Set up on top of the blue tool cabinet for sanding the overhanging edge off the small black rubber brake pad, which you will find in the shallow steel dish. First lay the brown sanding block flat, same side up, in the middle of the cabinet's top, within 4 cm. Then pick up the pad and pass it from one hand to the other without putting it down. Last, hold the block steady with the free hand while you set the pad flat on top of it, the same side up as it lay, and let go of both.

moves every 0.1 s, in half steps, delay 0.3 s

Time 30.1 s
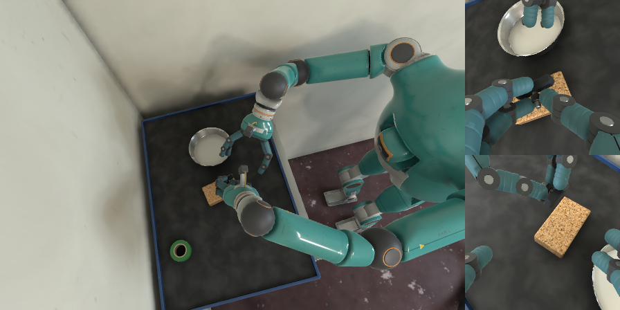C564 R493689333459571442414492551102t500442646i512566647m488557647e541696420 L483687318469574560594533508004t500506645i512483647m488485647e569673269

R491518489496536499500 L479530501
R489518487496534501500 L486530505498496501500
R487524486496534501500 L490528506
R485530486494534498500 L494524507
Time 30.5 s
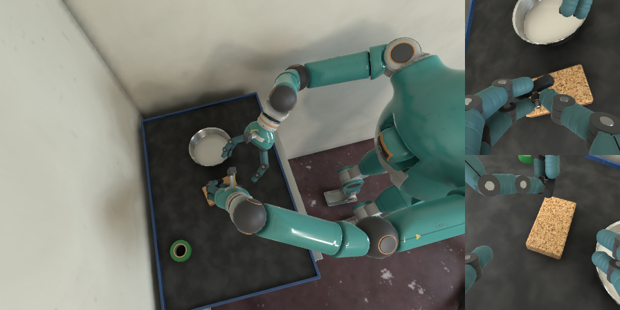C564 R491692331446569452431496572098t500442646i512559647m488557647e541698416 L476692316464576555593532517004t500506645i512483647m488485647e568670275

R481540486496528499500 L496522505
R476548487498520499500 L496518505
R480544488498510499500 L497514503
R486532492 L499508502
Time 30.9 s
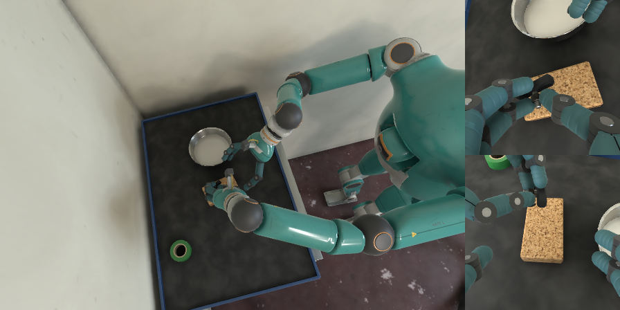C564 R488698329435568464451500587098t500442646i512558647m488557647e542701410 L474697317463576554593533518004t500506645i512483647m488485647e567672277

R493518496 L499504502
hold
hold
hold
